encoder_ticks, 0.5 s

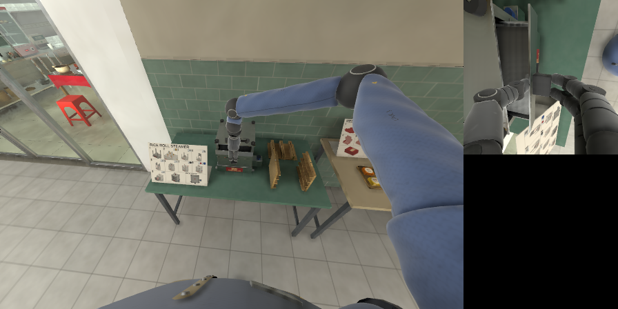R joints 94 13 -112 92 -65 -9 -11, 821 57 279, 22 1 -98, -98 2 -22, 35, tips 0 -29 176, 15 28 177, -15 28 177. Torso joints 897. Base. Camera 140 4 974, 69 7 -72, 10 -100 0
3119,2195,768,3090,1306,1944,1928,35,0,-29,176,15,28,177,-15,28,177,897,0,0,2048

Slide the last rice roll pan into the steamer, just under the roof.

3114,2189,758,3092,1316,1909,1927,39,0,-32,176,15,31,178,-15,31,178,897,0,0,2048
